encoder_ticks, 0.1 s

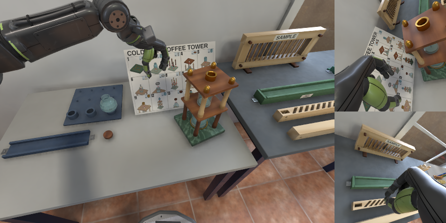R joints 89 64 -49 82 -118 98 -153, 521 -481 1094, -1 0 -100, 94 -35 -1, 0, tips 14 41 123, 17 52 125, 7 44 68, -10 41 61, -22 40 55. L joints 102 32 -89 89 89 -61 17, 555 49 1000, 1 0 -100, -73 68 -1, 47, tips 15 -16 124, 23 -77 125, 6 -78 126, -10 -40 66, -21 -39 59. Torso joints 338. Base. Camera 101 0 1304, 66 2 -75, 2 -100 0
3062,2776,1490,2980,707,3163,302,0,14,41,123,17,52,125,7,44,68,-10,41,61,-22,40,55,3207,2409,1036,3061,3063,1352,2245,47,15,-16,124,23,-77,125,6,-78,126,-10,-40,66,-21,-39,59,338,0,0,2048

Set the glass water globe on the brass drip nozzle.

3063,2775,1490,2979,706,3163,301,0,15,44,122,18,50,125,7,44,69,-10,42,61,-21,40,55,3193,2480,1012,3078,3062,1378,2216,47,15,-15,124,24,-78,125,6,-79,126,-10,-40,66,-21,-40,59,337,0,0,2048
